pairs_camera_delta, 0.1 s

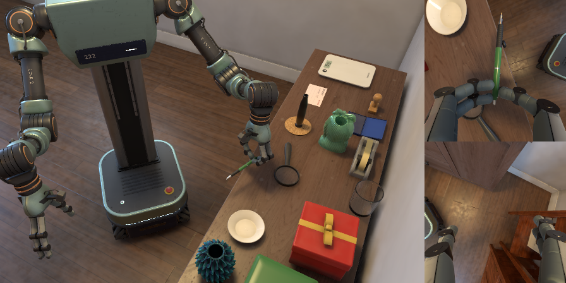R -412 240 965, 24 84 50, -11 53 -84, 126, tips 0 -75 146, 12 74 147, -12 74 147. L 135 61 1158, -4 84 55, -63 -45 64, 7, tips 0 14 130, 12 -10 131, -12 -11 130. Camera 964, 0 -68 -73

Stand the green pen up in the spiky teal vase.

R: position x=+0 y=+0 z=+0 rotation rx=+0.0 ry=+0.0 rz=-0.1 | L: position x=-11 y=+3 z=-44 rotation rx=-5.5 ry=+11.7 rz=+4.2 grip=-7 thumb thumb_x=+0 thumb_y=-4 thumb_z=-2 index index_x=+0 index_y=+3 index_z=-2 middle middle_x=+0 middle_y=+2 middle_z=-1
